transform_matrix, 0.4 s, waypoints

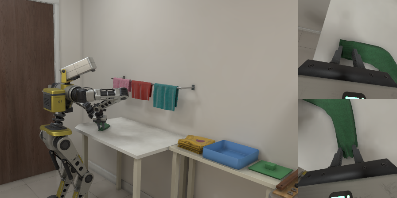R 327 -45 25, 31 24 -92, 61 -79 0, 31. L 431 165 26, 62 0 -79, 0 -100 0, 31. Base. Camera -915 -1939 649, 68 72 -16, 73 -68 4
right matrix: 0.730 0.610 0.308 0.327 0.562 -0.793 0.236 -0.045 0.388 0.001 -0.922 0.025; gripper: 0.031
left matrix: 0.786 0.004 0.618 0.431 0.004 -1.000 0.001 0.165 0.618 0.001 -0.786 0.026; gripper: 0.031
base: 0.000 0.000 0.000

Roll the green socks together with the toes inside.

right matrix: 0.731 0.609 0.308 0.325 0.562 -0.793 0.236 -0.048 0.388 0.001 -0.922 0.045; gripper: 0.037
left matrix: 0.791 0.004 0.612 0.426 0.000 -1.000 0.006 0.165 0.612 -0.005 -0.791 0.050; gripper: 0.034
